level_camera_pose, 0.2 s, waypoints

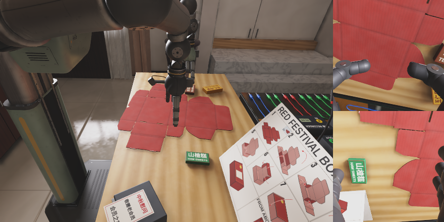R 41 420 598, 0 100 3, -3 -3 100, 126, tips 0 -72 145, 23 71 147, 0 71 147, -23 71 147. L 105 419 872, 0 99 -17, 1 17 99, 45, tips 0 33 128, 23 -100 132, 0 -30 130, -23 -100 132. Base. Camera 586, 1 58 81, 100 -3 0
R510605399500600503497497600126t500500500i500500500m500500500r500500500 L526605468500599483501517599045t500500500i500500500m500500500r500500500 B500500500

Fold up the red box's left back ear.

R510604398499600502500498600126 L526605468499599483501517599042t500500502i500497497m500503499r500497497
